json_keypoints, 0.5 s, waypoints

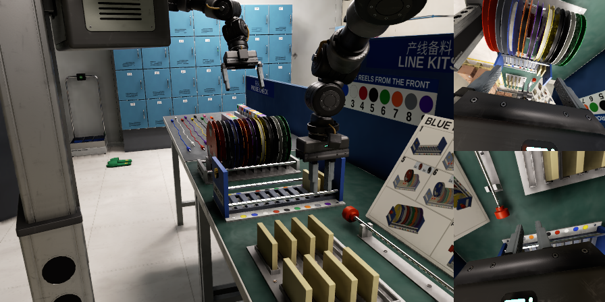R 455 -237 94, 1 0 -100, -97 24 -1, 25. L 524 216 292, -12 -48 -87, 97 -24 0, 110. Base. Camera -99 -819 413, 45 85 -28, 88 -47 -3
{"right": {"points": [454.3, -236.9, 214.3, 477.4, -242.6, 94.5, 433.5, -231.7, 94.1]}, "left": {"points": [538.0, 274.6, 396.1, 586.7, 200.9, 292.1, 460.4, 232.0, 292.2]}, "base": [0.0, 0.0, 0.000]}

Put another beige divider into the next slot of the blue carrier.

{"right": {"points": [368.0, -331.7, 208.3, 390.4, -337.3, 88.4, 346.6, -326.4, 88.2]}, "left": {"points": [537.8, 273.8, 396.5, 586.6, 200.2, 292.4, 460.3, 231.3, 292.5]}}
